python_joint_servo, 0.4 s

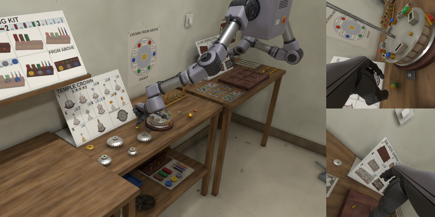R joints -34 8 138 149 63 -155, 308 -283 188, 12 -38 -92, 92 -30 25, 96, tips 15 -12 123, 26 105 124, 5 106 125, -16 106 122, -40 102 103. L joints -12 52 58 130 -37 -131, 351 625 53, 44 28 -85, -70 71 -12, 17, tips 15 -24 124, 22 -69 126, 5 -44 74, -11 -40 66, -27 -38 60. Torso joints 660. Base. Camera -662 1714 888, 55 -71 -45, -77 -63 5
right.servo_j([-0.600, 0.138, 2.402, 2.598, 1.101, -2.705])
right.gripper.move(0.096)
right.move_thumb(0.015, -0.012, 0.123)
right.move_index(0.026, 0.105, 0.124)
right.move_middle(0.005, 0.106, 0.125)
right.move_ring(-0.016, 0.106, 0.122)
right.move_little(-0.040, 0.102, 0.103)
left.servo_j([-0.218, 0.914, 1.010, 2.261, -0.643, -2.285])
left.gripper.move(0.017)
left.move_thumb(0.015, -0.024, 0.124)
left.move_index(0.022, -0.069, 0.126)
left.move_middle(0.005, -0.044, 0.074)
left.move_ring(-0.011, -0.040, 0.066)
left.move_little(-0.027, -0.038, 0.060)
torso.move(0.660)
base.move(0.000, 0.000, 0.000)

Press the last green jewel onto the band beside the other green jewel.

right.servo_j([-0.600, 0.142, 2.402, 2.599, 1.103, -2.702])
left.servo_j([-0.220, 0.889, 1.021, 2.232, -0.581, -2.238])
left.move_thumb(0.015, -0.025, 0.124)
left.move_index(0.023, -0.069, 0.126)
left.move_little(-0.027, -0.038, 0.059)
